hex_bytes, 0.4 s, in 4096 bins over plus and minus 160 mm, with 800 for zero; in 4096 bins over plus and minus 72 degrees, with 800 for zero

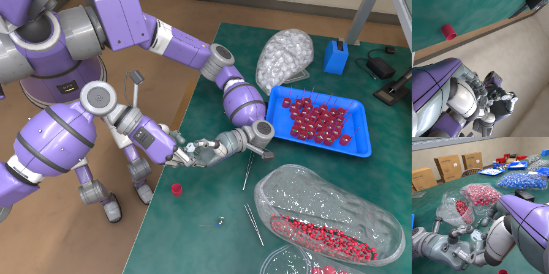R -36 517 356, 60 75 28, 47 -5 -88, 18, tips 17 24 107, 17 70 108, 6 43 74, -10 40 66. L -29 522 360, -60 -75 -30, 69 -67 28, 17, tips 15 -28 124, 24 -59 125, 6 -62 125, -10 -43 56. Camera 1453, 1 80 61, 100 -1 0

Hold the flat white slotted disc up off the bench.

7FA7F764D800800800CFE800800800800800800800800800800800800800800800800800800F96800800800800800800800800800800800800
